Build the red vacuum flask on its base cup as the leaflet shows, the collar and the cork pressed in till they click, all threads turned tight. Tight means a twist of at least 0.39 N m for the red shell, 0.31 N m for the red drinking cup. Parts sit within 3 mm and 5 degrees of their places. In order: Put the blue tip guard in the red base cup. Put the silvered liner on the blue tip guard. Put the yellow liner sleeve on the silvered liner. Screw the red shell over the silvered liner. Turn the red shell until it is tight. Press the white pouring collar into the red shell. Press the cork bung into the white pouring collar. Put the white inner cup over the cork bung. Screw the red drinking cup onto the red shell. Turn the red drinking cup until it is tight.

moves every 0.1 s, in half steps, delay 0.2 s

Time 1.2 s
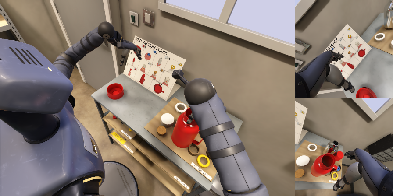C551 R559618328500600500585500552096t515488623i521606624m504606625r487607622l472604602e558595241 L484635428500600500415500448096t515512623i521394624m504394625r487393622l472396602e398632422

hold
Rm500498500
Ri498500500m500481499r500489501l500498501
Ri496500500m500456485r500458494l502476507
Ri495500500m502446462r502437467l506446496
Rm502461457r503452448l507440467
Ri498500500m502484471l505464455
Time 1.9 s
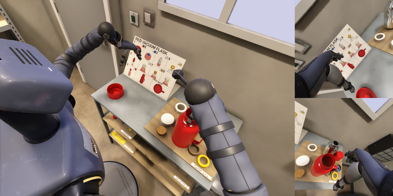C551 R559618328500600500585500552085t515488623i518605624m504570616r487574619l473587608e558595241 L484635428500600500415500448096t515512623i521394624m504394625r487393622l472396602e398632422

Rl501491467
Rm500499494l500501486
Rm500500495r500500498l500501496
R500494500r500500496l500501497 L500494500
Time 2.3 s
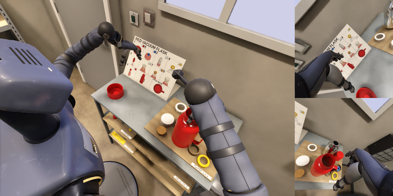C551 R559618328500600500585500552072t515488623i515605624m506543578r490540570l479538563e558595241 L484635428500600500415500448096t515512623i521394624m504394625r487393622l472396602e398632422

R500480500r500500498e500482500 L500480500e500482500
R500464500r500500498e500464500 L500464500e500464500
R499454499e500454500 L499454499e500454500
R499454499e500456500 L499454499e500456500
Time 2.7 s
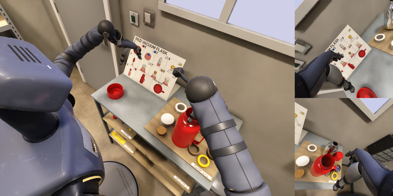C551 R559614329500600500585500552072t515488623i515606624m506543574r490540567l478539560e558591241 L485630428500600500415500448096t515512623i521394624m504394625r487393622l472396602e398628422

R500462500e501460499 L500462500e496458498
R500480500e501476499 L500480500e496474498
hold
hold
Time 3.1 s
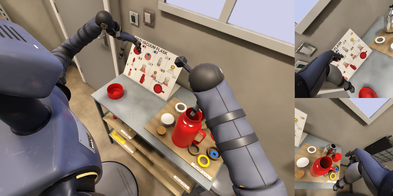C551 R559606328500600500585500552072t515488623i515606624m506543574r490540567l478539560e558584241 L484623428500600500415500448096t515512623i521394624m504394625r487393622l472396602e398621422

hold
hold
L500498500
B500500503
B499500511
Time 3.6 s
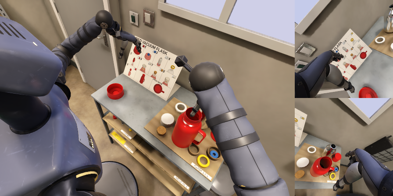C551 R559606328500600500585500552072t515488623i515606624m506543574r490540567l478539560e558583241 L484623428500600500415500448096t515512623i521394624m504394625r487393622l472396602e398620422

B499500523
B499500535
R495498504 L496500501 B498500546
B497500555
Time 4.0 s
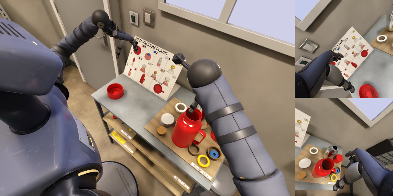C551 R557606333500600500583500556072t515488623i515606624m506543574r490540567l478539560e559583245 L478623430500600500417500444096t515512623i521394624m504394625r487393622l472396602e394620420

L496500501 B497500563
R498500501 B497500569
B497500574
B497500578
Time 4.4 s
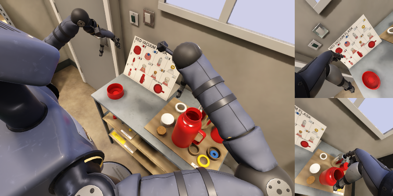C551 R546606354500600500572500569072t515488623i515606624m506543574r490540567l478539560e564583265 L452623435500600500428500431096t515512623i521394624m504394625r487393622l472396602e372620412

B497500580
L497500499 B496500579
B496500577
B497500574
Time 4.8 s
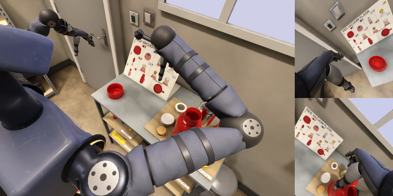C551 R526606378500600500554500584072t515488623i515606624m506543574r490540567l478539560e564583295 L416623435500600500446500416096t515512623i521394624m504394625r487393622l472396602e344620394

L502498498 B497500569
R502500500 B497500561
B498500553
L502498500 B498500543
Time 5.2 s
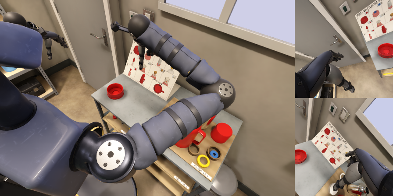C551 R501606396500600500533500594072t515488623i515606624m506543574r490540567l478539560e556583328 L381623426500600500467500406096t515512623i521394624m504394625r487393622l472396602e318620366

R504500498 B498500533
L504500500 B499500521
B500500510
R504500500 L506500502
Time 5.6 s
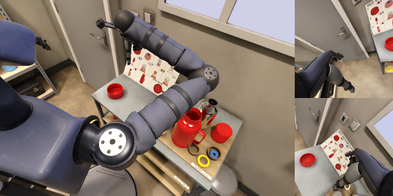C551 R490606402500600500523500597072t515488623i515606624m506543574r490540567l478539560e552583339 L367623420500600500477500403096t515512623i521394624m504394625r487393622l472396602e311620355

hold
hold
L498498498
hold
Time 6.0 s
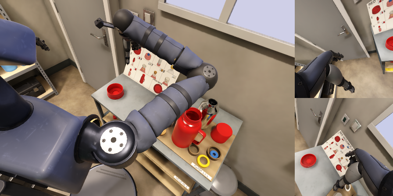C551 R489606403500600500522500597072t515488623i515606624m506543574r490540567l478539560e551583341 L366623419500600500478500403096t515512623i521394624m504394625r487393622l472396602e310620353

hold
hold
hold
E487499
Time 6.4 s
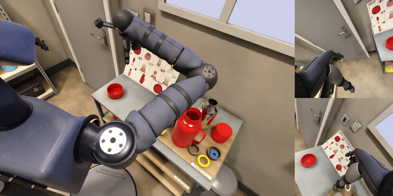C551 R489606402500600500522500597072t515488623i515606624m506543574r490540567l478539560e551583341 L366623419500600500478500403096t515512623i521394624m504394625r487393622l472396602e310620353

E462498
E428497
E396495
E372494
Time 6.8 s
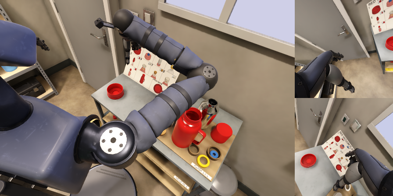C551 R489606402500600500522500597072t515488623i515606624m506543574r490540567l478539560e551583341 L366623419500600500478500403096t515512623i521394624m504394625r487393622l472396602e310620353

E362493
E367493
E387494
E419496
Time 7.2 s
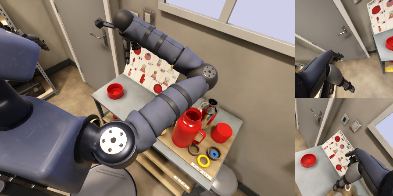C551 R489606402500600500522500597072t515488623i515606624m506543574r490540567l478539560e551583341 L366623419500600500478500403096t515512623i521394624m504394625r487393622l472396602e310620353

hold
hold
hold
hold
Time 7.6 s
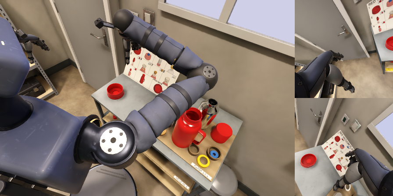C551 R489606402500600500522500597072t515488623i515606624m506543574r490540567l478539560e551583341 L366623419500600500478500403096t515512623i521394624m504394625r487393622l472396602e310620353

hold
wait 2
R506478495t500506502i500494502 L502504504503506500500
R517456488t500512502i500489502 L503508510505514496500
R542460467500498500500t500511501i500488501 L504512515509522494500
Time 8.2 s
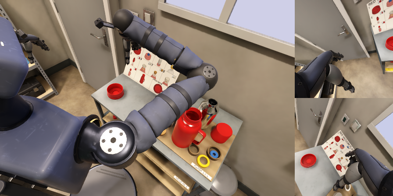C551 R490604402500600500522500597070t515489623i515604624m506543574r490540567l478539560e551583340 L366623420500600500476500403096t515512623i521394624m504394625r487393622l472396602e310620353

R568478446500496500500t500511500i500489500 L506514519510528493500
R585492434500494500500t500508499i500490499 L510516520512530494500
R592504431500494500500t500508500i500496500 L512516521512530494500
R590516433i500497500 L508518523513530492500
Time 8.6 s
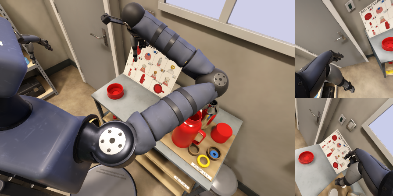C551 R502598392500600500520500598046t515504625i515588626m506543574r490540567l478539560e560583328 L368626424505600507458509410096t515512623i521394624m504394625r487393622l472396602e310624350

R584522435497496500500t500504500i500494500r500500499 L505518524513532492500
R580528437t501517498i501481498m500500498r500500497l501500498 L504520521510530493500
R581536438500496500500t500505500i500494500m500501500r500500499l501500500 L504516521509526494500
R582540437500496500500t499496500i499507500m500500501r500500501 L505514516509522494500
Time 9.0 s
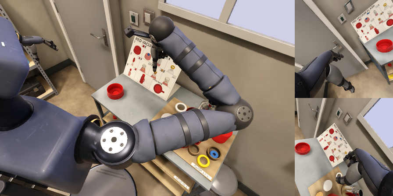C551 R521603378500600500517500599032t516514624i516577625m506543573r490540565l479539559e569590303 L370630429513598514439519423096t515512623i521394624m504394625r487393622l472396602e311629349

R582542437500496500500l500500501 L506510512508518496500
R582542437500496500500 L503508510505514496500
R580542437t500498500i500502500 L501506508504510498500
R578542439500498500500e469506384
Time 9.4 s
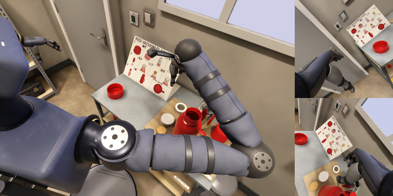C551 R539612365500600500514500599038t515510624i515584625m506543574r490540566l479539560e570594274 L371632432518597517430525433096t515512623i521394624m504394625r487393622l472396602e314633349

R580544440500496500500e464508398
R581544438500496500500e460506410 L502500501500500500500
R581544438500496500500e459500422
R581544438e462504434 L500500500
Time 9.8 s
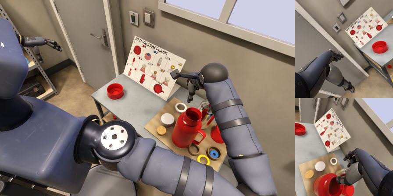C551 R556621352500600500511500599040t515509624i515584625m506543574r490540566l479539560e562595251 L371633433519597517428526435096t515512623i521394624m504394625r487393622l472396602e314633350

R581542438498496499500e465506446
R578544439e471506458
R578546439500496500500e475506464
R576552442500496500500e478512476
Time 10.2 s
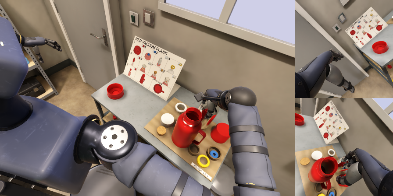C551 R573631339500600500509500600040t515509624i515584625m506543574r490540566l479539560e554596239 L371633433519597517428526435096t515512623i521394624m504394625r487393622l472396602e314633350

R574560445500496500500
R567570450500496500500
R559580454498496499500
R549588462 L500500500
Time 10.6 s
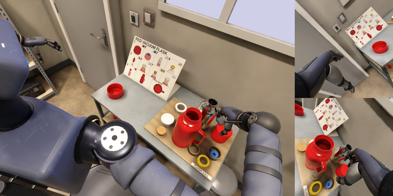C551 R589644327499600500506500600040t515509624i515584625m506543574r490540566l479539560e551598235 L371633433519597517428526435096t515512623i521394624m504394625r487393622l472396602e314633350

R540596470
R530602477501500498500e506526509
R520604483e508530513
R512602491
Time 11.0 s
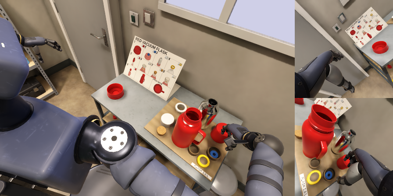C551 R598662320499600500505500600040t515509624i515584625m506543574r490540566l479539560e551600235 L371633433519597517428526435096t515512623i521394624m504394625r487393622l472396602e314633350

R505596496
R501584498
R500568500
R498552499
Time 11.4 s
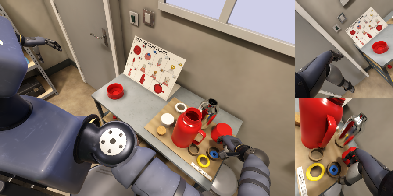C551 R600683319499600500505500600040t515509624i515584625m506543574r490540566l479539560e553606239 L371633433519597517428526435096t515512623i521394624m504394625r487393622l472396602e314633350

R498536499
R499518502
R500506500
hold
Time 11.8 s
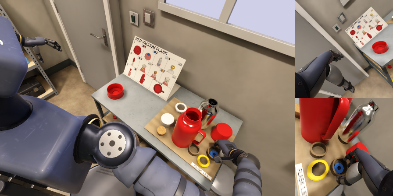C551 R600693319500600500505500600040t515509624i515584625m506543574r490540566l479539560e555610242 L371633433519597517428526435096t515512623i521394624m504394625r487393622l472396602e314633350

hold
R497510500t500504500i500495500
R496522502t500505500
R497528498t500505500i500494500
R498534493t501504500i501494501
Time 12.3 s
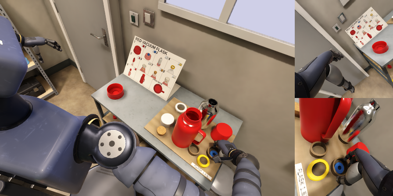C551 R600694319500600501505499600038t515510624i515583625m506543574r490540566l479539560e555610242 L371633433519597517428526435096t515512623i521394624m504394625r487393622l472396602e314633350

hold
Rt501504500
R500534493
Rt501504500i502495501
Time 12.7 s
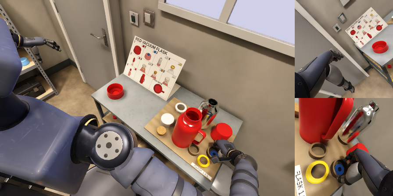C551 R599694320501600504505496600033t514513624i513579625m506543574r490540566l479539560e555612242 L370633433519597517428526435096t515512623i521394624m504394625r487393622l472396602e314633349

hold
Rt501500500
Ri501495500
Ri501499500
Rt501506500i502495500m500500499r500500499l500500499
Rt501511499i502491500m500500497r500500497l500500497
R500530490t502517498i503485499
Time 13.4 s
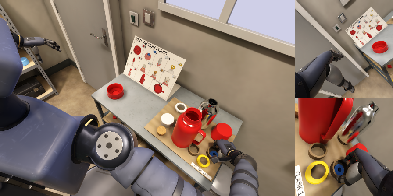C551 R599694320501600504505496600034t514511624i514578624m506543574r490540566l479539560e555612242 L370633433519597517428526435096t515512623i521394624m504394625r487393622l472396602e314633349

R500516490t502525496i504476496m500500497r500500497l501500497
R500502490t503527494i505470493m500500497r500500497
R500490497492498501500i503480494m500500497r500500497l501501498
R500480507493498500500t502518495i500494498m500500497r500500497l500500498
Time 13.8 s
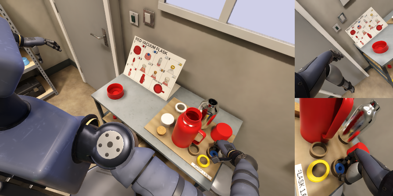C551 R599695318500600501505499600014t515523623i517561622m506543570r490540563l479539556e555611242 L370633433519597517428526435096t515512623i521394624m504394625r487393622l472396602e314633349

R497480510492500501500i499501501m500500497r500500497l500500498
Rt501513496i501491498m500500497r500501497l500500498
R498498499497500500500t498488505i497515506m500500499r500501500l501500500
Rt499492505i498510506m500500508r499500508l500499507
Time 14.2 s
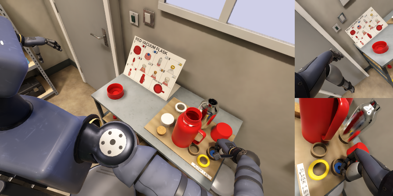C551 R599692319499600496505504600000t516540620i518551620m506543566r491540559l479540553e556607242 L371633433519597517428526435096t515512623i521394624m504394625r487393622l472396602e314633350

Rt499497502i498506502m500500507r499500506l500499506
Rt500500501i500500501m500500506r500500505l500500504
R499500502
R500498500497500500500r500500501l500500501
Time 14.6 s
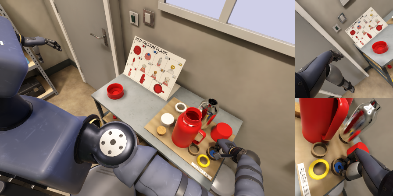C551 R599692318499600495505505600003t515534624i516560625m506543572r490540565l479539559e556607243 L371632433519597517428526435096t515512623i521394624m504394625r487393622l472396602e314633350

R501500498492500501500
R500500497484500501500
R500500500477500500500
R500500500472500501500
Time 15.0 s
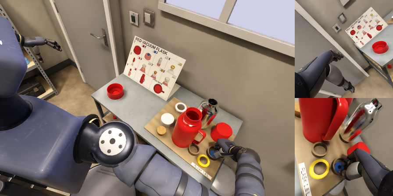C551 R599692318499600491505509599004t515533625i516561626m506543574r490540566l479539560e557606244 L371633433519597517428526435096t515512623i521394624m504394625r487393622l472396602e314633350

R500500500470500500500
R501502498473500500500
R501502498477500500500
R500500497482500501500
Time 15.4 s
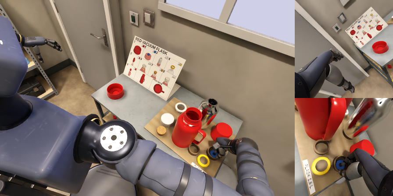C551 R599692317499595469505531595004t515533625i516561626m506543574r490540566l478539560e562599252 L371633433519597517428526435096t515512623i521394624m504394625r487393622l472396602e314633350

R498500499484500501500
R500500500489500502500
R500500500
hold
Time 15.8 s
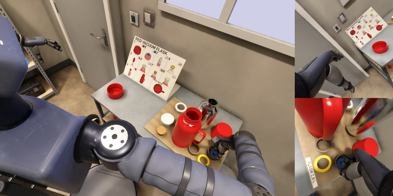C551 R599692316498591458505542591004t515533625i516561626m506543574r490540566l478539560e565598257 L371633433519597517428526435096t515512623i521394624m504394625r487393622l472396602e314633350

hold
R500508500
R499518502
R499520502
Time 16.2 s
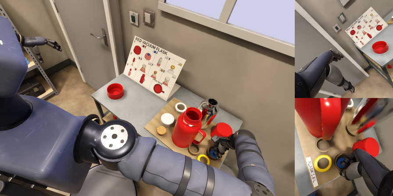C551 R599692316498591458504542591004t515533625i516561626m506543574r490540566l478539560e565598257 L371633433519597517428526435096t515512623i521394624m504394625r487393622l472396602e314633350

R500516500
R500510503
R502504507
R502500514501498498500i499501500
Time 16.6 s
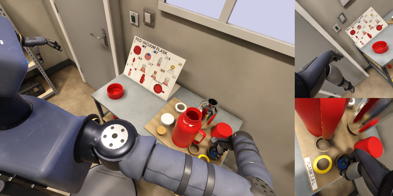C551 R599695316498591458504542591004t515533625i516561626m506543574r490540566l478539560e565598259 L371633433519597517428526435096t515512623i521394624m504394625r487393622l472396602e314633350

R503500520506500499500i499502500
R503502512518500499500i499502500
R500504500528500499500
R500506490536500499500
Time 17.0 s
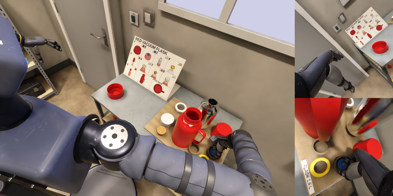C551 R600696320498592461504539592004t515533625i516560625m506543574r490540566l478539560e566598261 L371633433519597517428526435096t515512623i521394624m504394625r487393622l472396602e314633350

R500506490538500499500i499503500e472528444
R500508490540500497500
R499510492537500498500
R499510494523500500500t500499500
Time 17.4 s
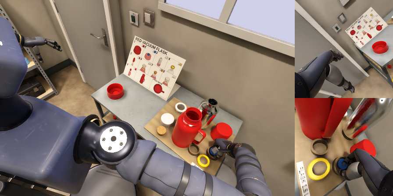C551 R600697319499599486504514599004t515533625i515561625m506543574r490540566l478539560e562601252 L371633433519597517428526435096t515512623i521394624m504394625r487393622l472396602e314633350

hold
Rt500496500
hold
Rt499495501
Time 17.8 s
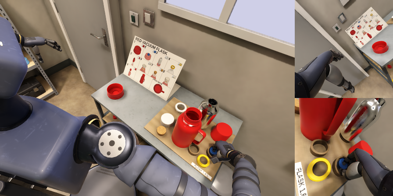C551 R600698319500600500504500600002t515535624i515562625m506543574r490540566l478539560e557608245 L371633433519597517428526435096t515512623i521394624m504394625r487393622l472396602e314633350

Rt500499500i500499500
Rt500505499i501495499m500500498r500501498l501501498
Rt500506498i501493498m500500497r500500497
Rm500500497r500500497l501500497
Rt500505499m500500497r500500497l500500497
Rm500500497r500500497
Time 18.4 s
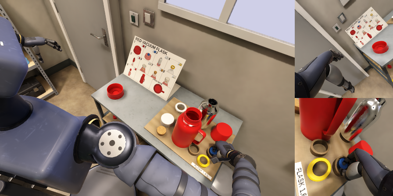C551 R600698319500600500504500600000t515537623i516560625m506543572r490540564l479540558e557608245 L371633433519597517428526435096t515512623i521394624m504394625r487393622l472396602e314633350

Rm500500497r500500497l500500498
Rm500500497r500500497l501501498
Re490520493
Rm500500497r500501497l500501498e482536487
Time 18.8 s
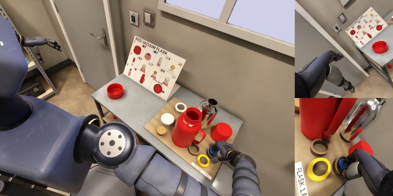C551 R600698319500600500504500600000t515537623i516560625m506544569r490540560l479540555e557608245 L371633433519597517428526435096t515512623i521394624m504394625r487393622l472396602e314633350

Re480542487
Rm500500497l500501498e478544489
Re477548490
Rt501505499m500501498r499501499l500501499e482540494
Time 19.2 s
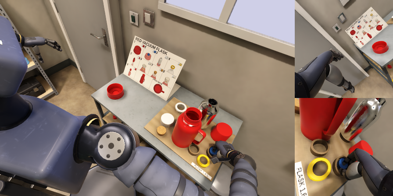C551 R600698319500600500504500600000t515537623i516560625m507544565r490541557l479541552e555614243 L371633433519597517428526435096t515512623i521394624m504394625r487393622l472396602e314633350

hold
hold
Rr500502500
hold
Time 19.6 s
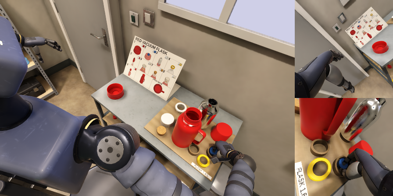C551 R600698319500600500504500600001t515537624i516560625m507545563r490543556l478542551e551622242 L371633433519597517428526435096t515512623i521394624m504394625r487393622l472396602e314633350

hold
R501496498
R501490498
R501484498t501504499i501495499
R500474497t501501499i500498499m500500502r500499501l500499501
R500460497m500500503r500499502l501499502
